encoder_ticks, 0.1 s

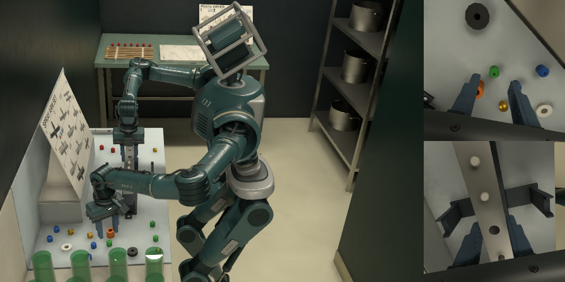R joints 96 14 -96 101 95 -85 -4, 391 10 124, 0 -1 -100, -100 -1 0, 34. L joints 96 64 -109 100 91 -76 -23, 448 342 59, -1 0 -100, 86 51 -1, 41. Torso joints 374. Base. Camera 311 1460 1043, -13 -86 -50, -99 12 6
3139,2208,958,3201,3124,1079,2003,34,3143,2774,806,3191,3082,1178,1784,41,374,0,0,2048

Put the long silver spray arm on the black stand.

3126,2205,934,3200,3107,1104,2005,0,3142,2774,805,3192,3081,1179,1784,41,375,0,0,2048
